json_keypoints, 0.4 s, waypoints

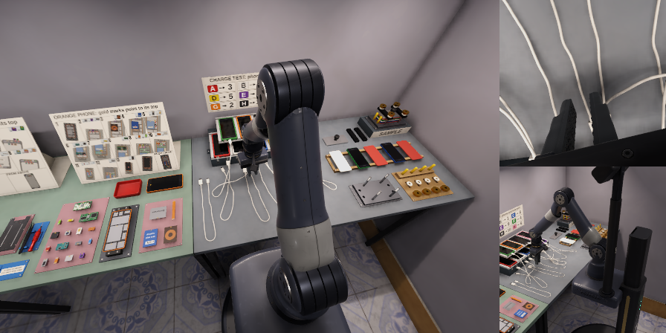R 501 34 56, -1 0 -100, -14 99 0, 18. Base. Head -11 52. Camera 15 140 735, 60 -12 -79, -19 -98 0
{"arm": {"points": [501.9, 33.8, 176.0, 503.7, 14.9, 55.9, 498.5, 52.8, 56.0]}, "base": [0.0, 0.0, 0.000], "head": [-0.190, 0.909]}

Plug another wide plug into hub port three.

{"arm": {"points": [502.9, 30.4, 131.6, 504.3, 14.8, 11.5, 499.9, 46.8, 11.6]}, "base": [0.2, 0.0, 0.000], "head": [-0.191, 0.908]}
